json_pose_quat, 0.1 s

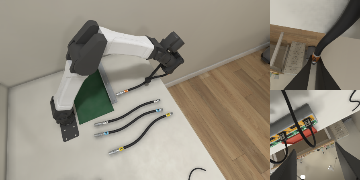R 286 -297 109, 80 4 -60, 14 96 25, 75. L 609 321 21, 64 1 -77, 2 100 2, 12. Camera 277 -8 603, 18 46 -87, 91 -40 -2
{"right": {"position": [0.286, -0.297, 0.109], "rotation": [0.443, 0.118, 0.885, 0.080], "gripper": 0.075}, "left": {"position": [0.609, 0.321, 0.021], "rotation": [0.342, 0.012, 0.940, 0.008], "gripper": 0.012}}

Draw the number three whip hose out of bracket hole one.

{"left": {"position": [0.610, 0.321, 0.021], "rotation": [0.343, 0.012, 0.939, 0.008], "gripper": 0.038}}
